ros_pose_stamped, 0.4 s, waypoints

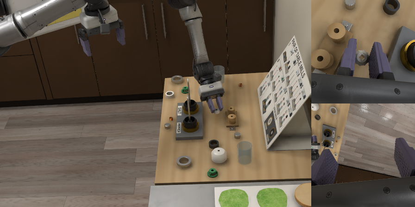R 525 34 1463, 0 0 -100, 0 -100 0, 94. L 311 519 907, 80 -17 -58, -21 -98 0, 24. Base. Camera 1762 -337 2127, -76 31 -57, 44 89 -11
right_pose: {position: {x: 0.5248, y: 0.0338, z: 1.4631}, orientation: {x: -1.000, y: 0.000, z: 0.000, w: 0.000}}
right_gripper: {position: 0.0940}
left_pose: {position: {x: 0.3108, y: 0.5189, z: 0.9074}, orientation: {x: 0.882, y: -0.096, z: 0.458, w: 0.049}}
left_gripper: {position: 0.0237}
base: {forward: 0.0000, left: 0.0000, turn_left: 0.000}

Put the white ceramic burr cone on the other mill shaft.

right_pose: {position: {x: 0.5244, y: 0.0338, z: 1.4629}, orientation: {x: -1.000, y: 0.000, z: 0.000, w: 0.000}}
left_pose: {position: {x: 0.2148, y: 0.5150, z: 1.0332}, orientation: {x: 0.888, y: 0.012, z: 0.459, w: -0.007}}
left_gripper: {position: 0.0139}
base: {forward: 0.0001, left: 0.0000, turn_left: 0.000}
